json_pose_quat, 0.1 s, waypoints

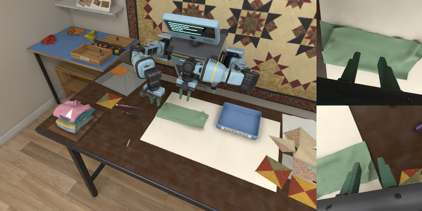R 579 -62 99, -11 0 -99, -8 -100 1, 33. L 465 73 99, 17 0 -99, -4 100 -1, 35. Base. Camera 1364 378 900, -65 -35 -68, -46 89 -1
{"right": {"position": [0.579, -0.062, 0.099], "rotation": [0.004, 0.998, -0.039, -0.053], "gripper": 0.033}, "left": {"position": [0.465, 0.073, 0.099], "rotation": [0.086, -0.020, 0.996, -0.004], "gripper": 0.035}, "base": [0.000, 0.000, 0.000]}

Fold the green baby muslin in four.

{"right": {"position": [0.580, -0.055, 0.095], "rotation": [0.004, 0.998, -0.026, -0.052], "gripper": 0.036}, "left": {"position": [0.466, 0.050, 0.099], "rotation": [0.081, -0.022, 0.996, -0.007]}}
